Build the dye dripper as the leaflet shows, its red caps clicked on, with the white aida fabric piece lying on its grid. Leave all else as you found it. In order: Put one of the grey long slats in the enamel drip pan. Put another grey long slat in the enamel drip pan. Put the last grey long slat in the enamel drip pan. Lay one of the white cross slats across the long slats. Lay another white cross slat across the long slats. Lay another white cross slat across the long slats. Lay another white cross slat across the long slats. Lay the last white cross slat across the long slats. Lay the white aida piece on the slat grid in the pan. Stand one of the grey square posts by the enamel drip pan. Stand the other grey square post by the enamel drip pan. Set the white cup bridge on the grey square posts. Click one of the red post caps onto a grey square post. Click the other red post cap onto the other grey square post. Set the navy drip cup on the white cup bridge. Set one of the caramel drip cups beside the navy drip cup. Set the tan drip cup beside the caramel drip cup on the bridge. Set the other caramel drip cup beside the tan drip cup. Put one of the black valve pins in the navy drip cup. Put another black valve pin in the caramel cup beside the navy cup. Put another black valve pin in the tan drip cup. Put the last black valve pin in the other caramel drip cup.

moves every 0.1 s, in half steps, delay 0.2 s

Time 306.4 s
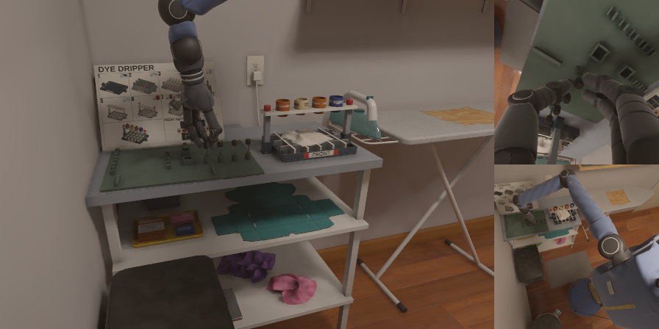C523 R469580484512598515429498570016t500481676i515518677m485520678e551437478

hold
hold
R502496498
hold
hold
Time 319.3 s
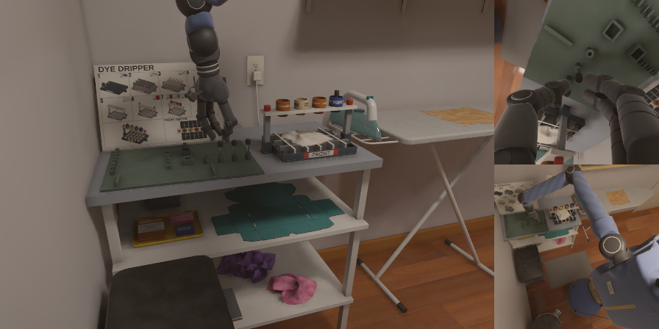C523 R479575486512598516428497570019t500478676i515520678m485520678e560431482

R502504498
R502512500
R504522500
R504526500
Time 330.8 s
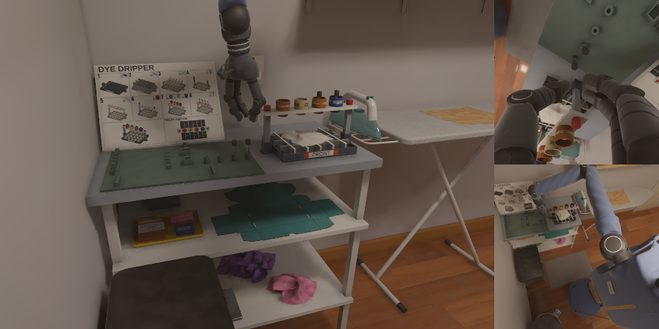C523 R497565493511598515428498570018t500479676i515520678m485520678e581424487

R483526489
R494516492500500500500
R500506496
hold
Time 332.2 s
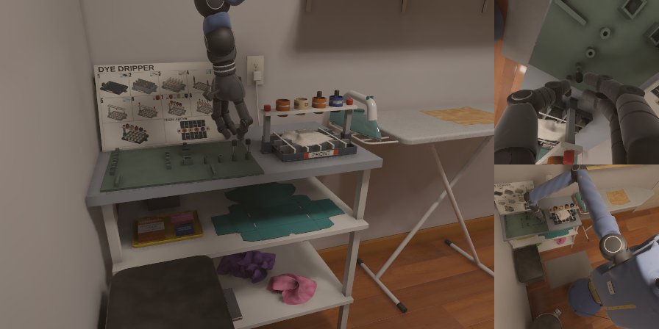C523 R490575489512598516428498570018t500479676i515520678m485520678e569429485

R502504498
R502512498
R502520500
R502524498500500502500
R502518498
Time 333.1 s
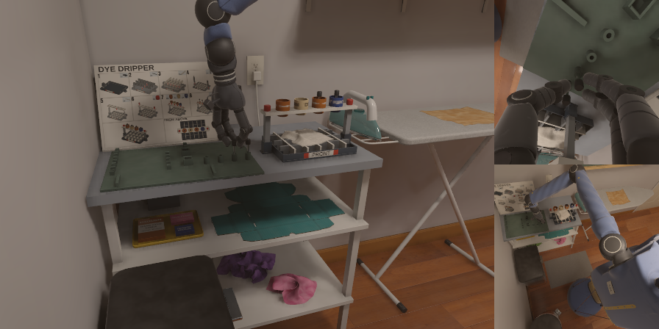C523 R489581489512598516429497570018t500479676i515520678m485520678e566430484

Rt500505500i500495500m500495500
hold
hold
Rt500505500i500495500m500495500
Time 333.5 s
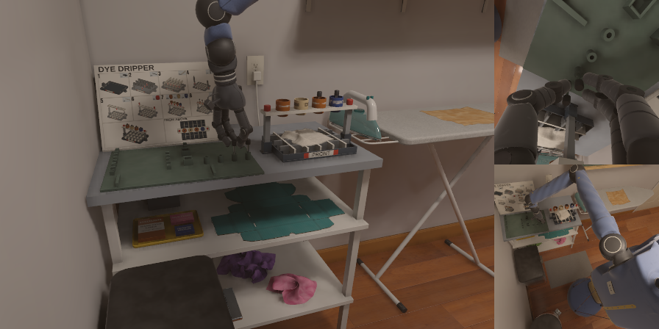C523 R490581489512598516429497570017t500479676i515519678m485519678e566430484

Rt500505500i500495500m500495500
Ri500495500
Rt500499500i500500499m500495500
Rm500495500
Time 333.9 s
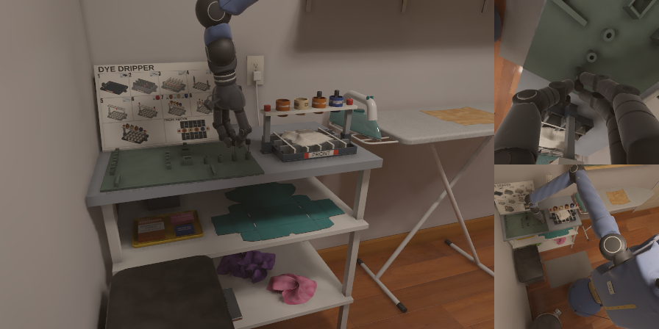C523 R489581489512598516429497570005t500485677i515514678m485513678e566430484

Rt500502499i500498499m500498499
Rt500507498i500495499
Rt500509497i500493499m500496498
Ri500493498m500495498
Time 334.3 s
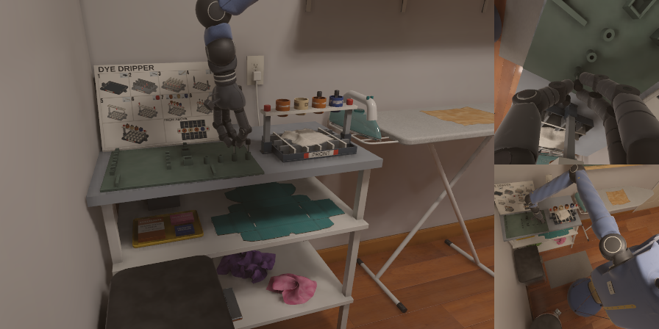C523 R489581489512598516429497570005t500484677i515514678m485510678e566430484

hold
hold
R504490498
R504480498
R504464500e510500503
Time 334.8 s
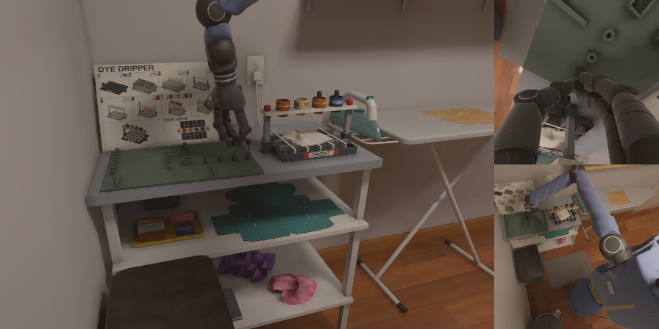C523 R489581489512598516429497570002t500487677i515513678m485510678e567430484

R506446500e520500507
R514430505
R527414512t500507497i500492497
R541408518t500508497m500495498
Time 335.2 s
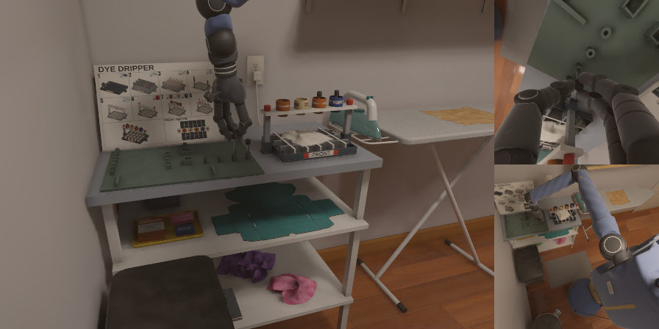C523 R490575490511598516428497570002t500487677i515513678m485510678e571429485

R550408525t500509496i500491496
R558412531m500494497
R566416534500498498500i500490496m500495498e571476508
R572422538e574478506
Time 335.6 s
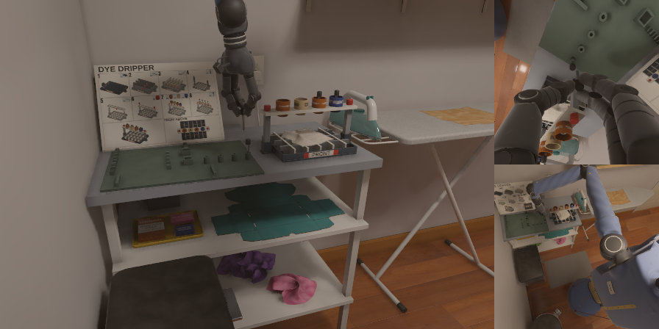C523 R497556494511598516428497570001t500487676i515513678m485509678e586423488

R577428542e578476503
R583440545
R591458549500498498500
R593478549e570476494
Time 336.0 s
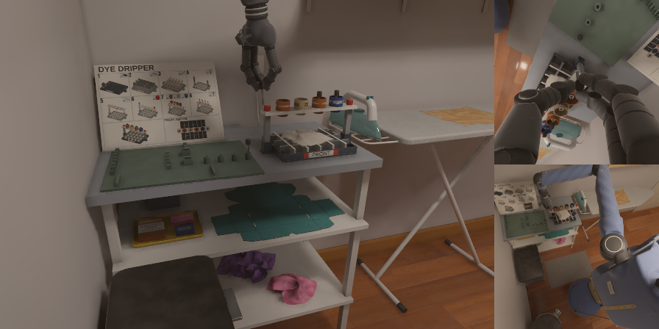C523 R512539502511598516428497569000t500487676i515513678m485508677e605416489

R591494549500498498500e568488494
R581508543e548476491
R562516534e522460491
R543520524e508472494
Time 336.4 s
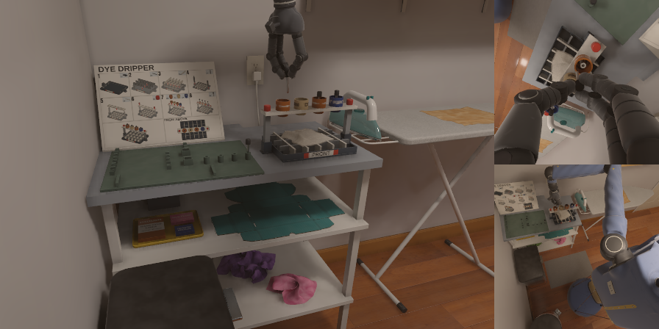C523 R532534513512598516427497568000t500487676i515513678m485508677e623411488

R525518513e502498500
R514514503e498508502
Ri500489495m500498499
hold
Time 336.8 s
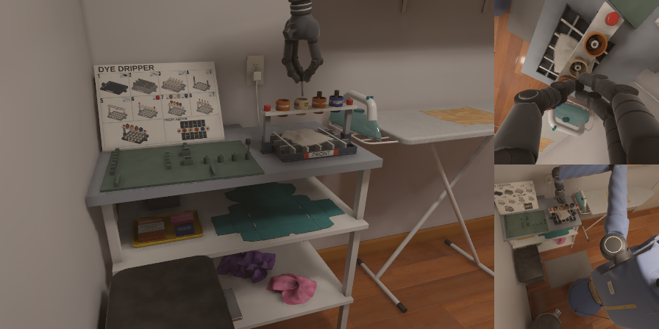C523 R542539519512598516427498568000t500487676i515513678m485508677e628405486

hold
hold
Rt500506498i500491496m500499500
R496498496
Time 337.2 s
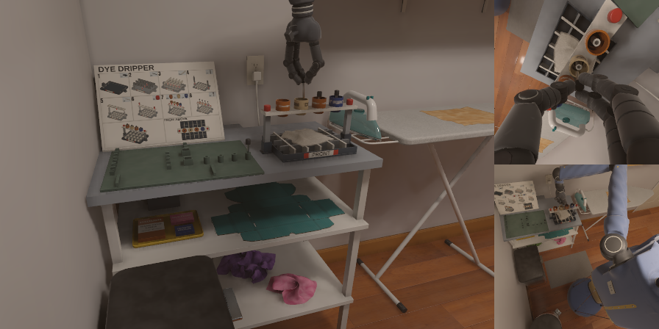C523 R543540519512598516427498568000t500487676i515512678m485508677e628405486

hold
Rt500506498m500499500
hold
hold
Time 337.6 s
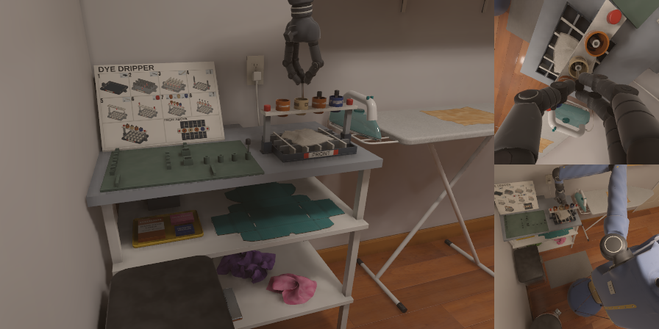C523 R543540519512598516427498568001t500487676i515512678m485509677e628405486

R500498496500498502500
R500502498500498506500
R502506498498500508500
R504506498497500510500
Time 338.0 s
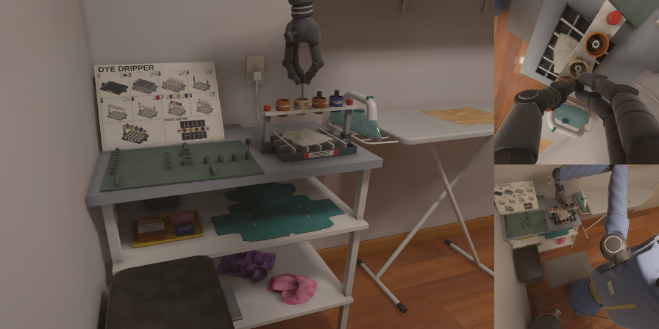C523 R542540519511598516426497567001t500487677i515512678m485509678e628405486

R502506498498500508500
R502506498
R500508496500500502500
R498508496
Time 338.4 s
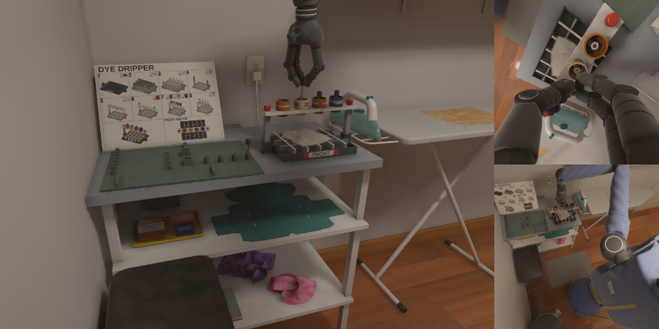C523 R543542519505599515426493567001t500487677i515512678m485509678e633406486

R498508498
R498508498
R500508496
R500508496
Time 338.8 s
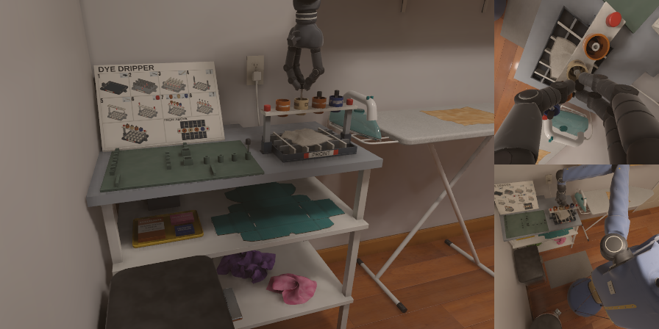C523 R543545520504599515426493567001t500487677i515512678m485509678e633407486

R500508496
R500508498
R500506498
R500506498
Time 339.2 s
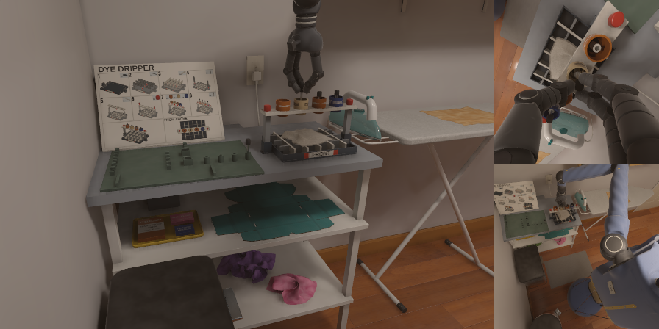C523 R543547519504599515426493567001t500487677i515512678m485509678e632408486

R500508496
R500508496
R500508498
R500508498
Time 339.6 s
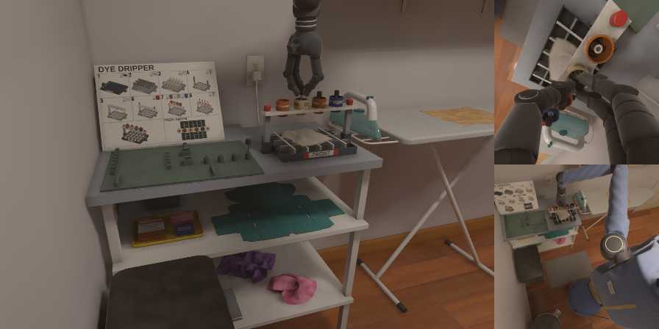C523 R543549519504599515426493567001t500487677i515512678m485509678e632408486

R500506496
hold
hold
hold
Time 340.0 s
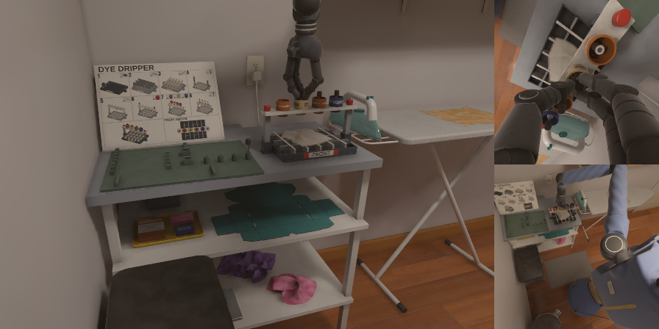C523 R543552519504599515427493567001t500487677i515512678m485509678e631409487

Rt500503499i500495498m500499500
Rt500501500i500499500m500499500
Rt500499500i500501500m500502500
Rt500497500i500502500m500503500
Rt500496500i500504500m500505500
Rt500492500i500507500m500510500
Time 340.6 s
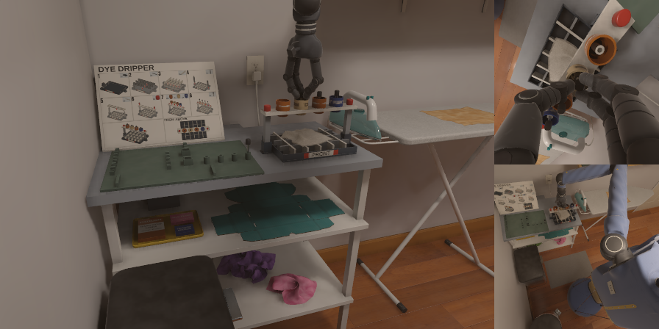C523 R543551519504599515426493567002t500487677i515514678m485509678e631409487

Rt500492500i500508500m500511500
Rt500493500i500505500m500507500
Rt500495500i500501500
Rt500498500i500499500
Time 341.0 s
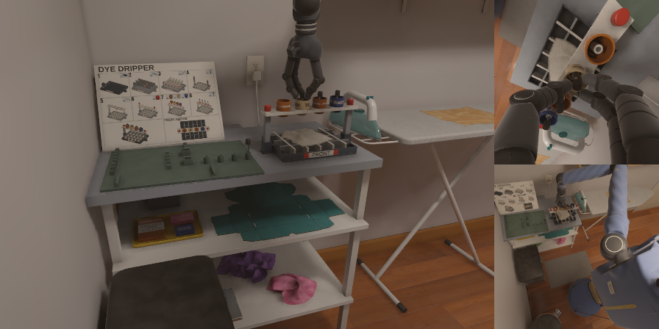C523 R543551519504599515426493567015t500480676i515520678m485517678e631409487

Rt500501500
Rt500502500i500499500
R500488498t500502500
R498472498e500500500
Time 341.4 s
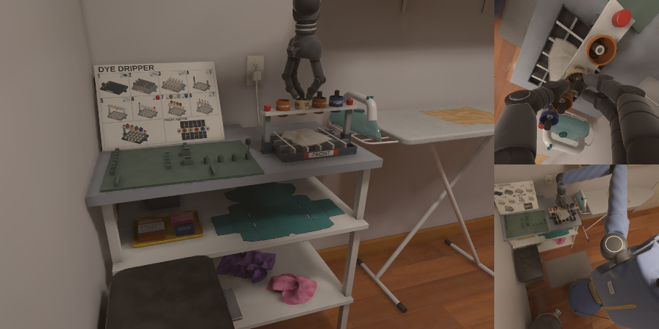C523 R543552519504599515426493567021t500476676i515521678m485520678e631409487

R491458490t500501500e494498500
R477450481500502498500e480498503
R454456469
R431482456500502496500
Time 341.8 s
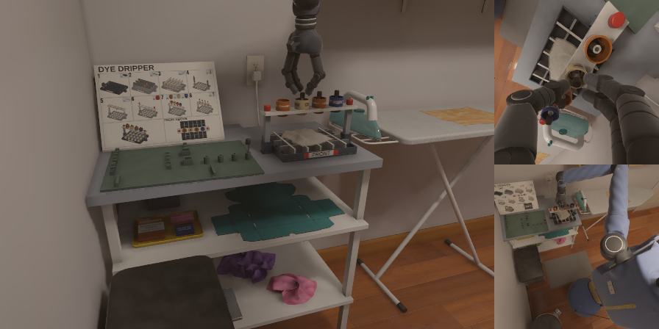C523 R542547519504599515426493567019t500478676i515520678m485520678e632408486

R419508447502502494500
R415524445e399534512
R419530447502500496500e400538508
R423532448500502496500e400542506
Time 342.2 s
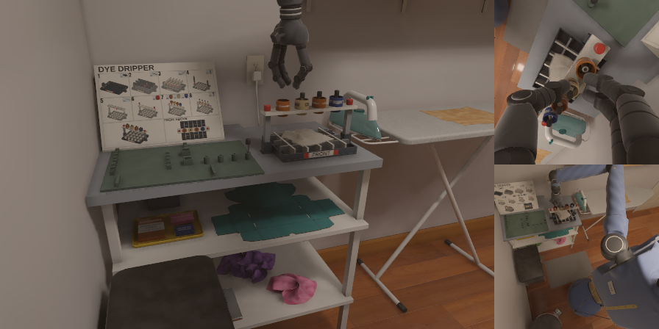C523 R529542511507599515427494569019t500479676i515520678m485520678e620409488

R429540450500502496500
R437556456502502498500
R450570463502500498500
R460576470
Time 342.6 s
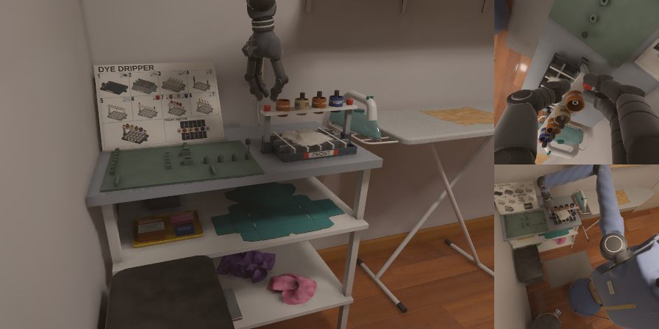C523 R512550500510598515428497569019t500479676i515520678m485520678e601416489

R469572478500500500500
R477560483
R485544489
R494528492e470518494
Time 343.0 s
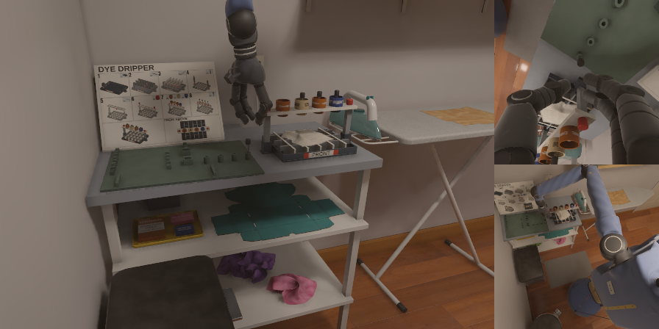C523 R502567494512598515428498570019t500479676i515520678m485520678e583423488

R498516494502500500500e478516495
Re486510497
hold
hold
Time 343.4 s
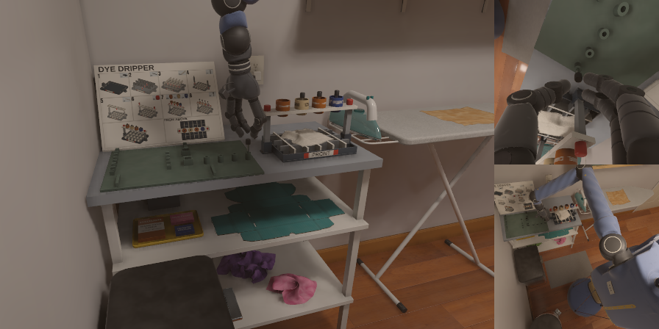C523 R499575492513598516428498570019t500479676i515520678m485520678e577426486

hold
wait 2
R506498500
hold
hold
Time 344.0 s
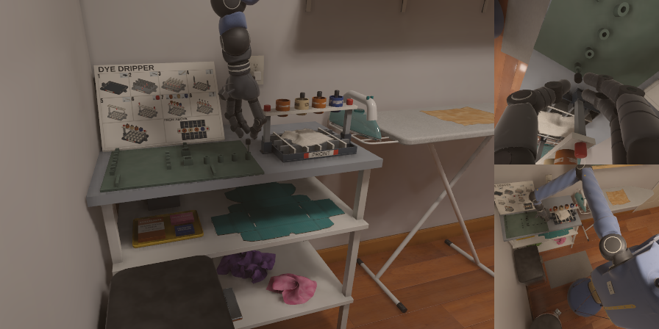C523 R499575492512598516428498570019t500479676i515520678m485520678e577426486

hold
R502504498500502502500
R502512498
R504520500498502500500
R504524498
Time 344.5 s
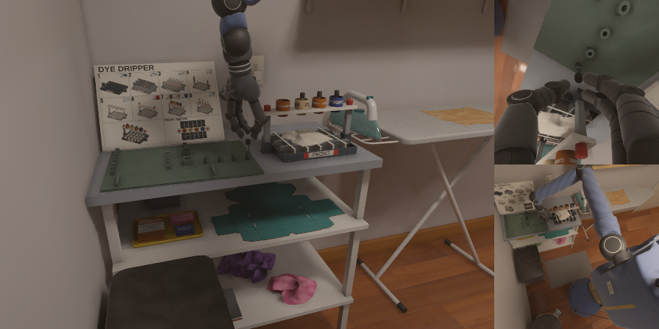C523 R500576492512598516429497570019t500479676i515520678m485520678e577426486

R502518498
R502506498500502502500
R504500500
hold
